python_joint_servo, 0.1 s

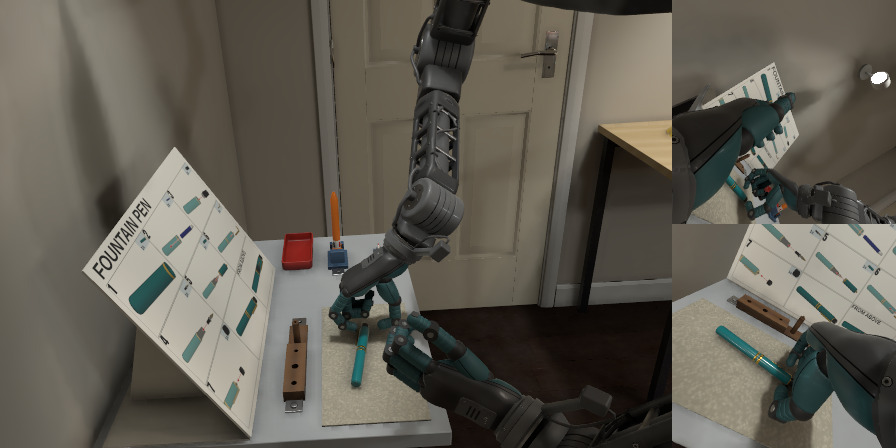R joints 9 36 -83 101 -27 -59 101, 269 -77 10, 1 12 -99, 100 -1 0, 18, tips 17 24 106, 17 70 108, 6 43 73, -10 40 65. L joints -25 26 -39 72 2 71 97, 193 85 149, 10 -95 31, -98 -14 -11, 0, tips 65 -95 80, 23 -81 105, 5 -84 111, -13 -79 106. Torso joints 575. Base. Camera 309 643 559, 0 -90 -44, -100 3 -6
right.servo_j([0.164, 0.634, -1.443, 1.756, -0.472, -1.027, 1.758])
right.gripper.move(0.018)
right.move_thumb(0.017, 0.024, 0.106)
right.move_index(0.017, 0.070, 0.108)
right.move_middle(0.006, 0.043, 0.073)
right.move_ring(-0.010, 0.040, 0.065)
left.servo_j([-0.436, 0.457, -0.687, 1.259, 0.036, 1.246, 1.693])
left.gripper.move(0.000)
left.move_thumb(0.065, -0.095, 0.080)
left.move_index(0.023, -0.081, 0.105)
left.move_middle(0.005, -0.084, 0.111)
left.move_ring(-0.013, -0.079, 0.106)
torso.move(0.575)
base.move(0.000, 0.000, 0.000)

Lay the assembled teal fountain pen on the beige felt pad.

right.servo_j([0.183, 0.682, -1.464, 1.881, -0.446, -1.120, 1.678])
right.gripper.move(0.039)
right.move_thumb(0.015, 0.009, 0.118)
right.move_index(0.015, 0.090, 0.124)
right.move_middle(0.006, 0.043, 0.074)
right.move_ring(-0.010, 0.040, 0.066)
left.servo_j([-0.434, 0.455, -0.687, 1.256, 0.035, 1.248, 1.693])
left.move_index(0.023, -0.080, 0.105)
left.move_ring(-0.014, -0.079, 0.106)
